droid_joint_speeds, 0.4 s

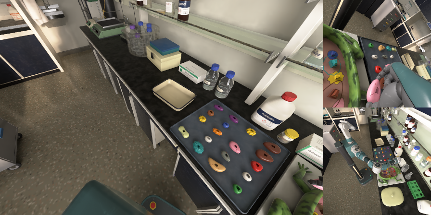R joints 86 82 -99 80 131 -80 -117, 439 -428 110, 20 5 -98, -23 97 0, 38, tips 15 9 125, 15 81 125, 6 44 65, -10 42 58, -22 41 53. Torso joints 684. Base. Head 27 49. Camera 121 30 602, 58 30 -76, 46 -89 0

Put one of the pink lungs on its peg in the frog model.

[0.08, -0.10, -0.20, -0.57, 0.08, -0.34, -0.58, 0.76, 0.000, 0.000, 0.000, 0.000, 0.000, 0.000, 0.000, 0.000, 0.000, 0.000, 0.000, 0.000, 0.000, 0.000, 0.000, -0.002, 0.000, 0.000, 0.000, 0.00, 0.00]
